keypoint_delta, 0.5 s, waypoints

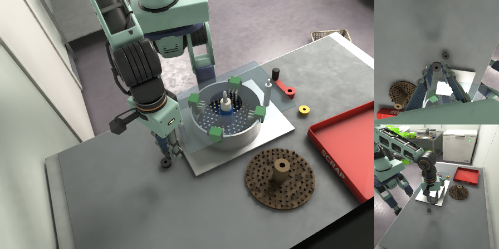R -131 604 378, 0 100 -1, -73 1 68, 27. Base. Camera 1578, -12 80 59, 99 14 0

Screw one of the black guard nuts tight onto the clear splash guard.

R517439568500500514502499494 B500500500
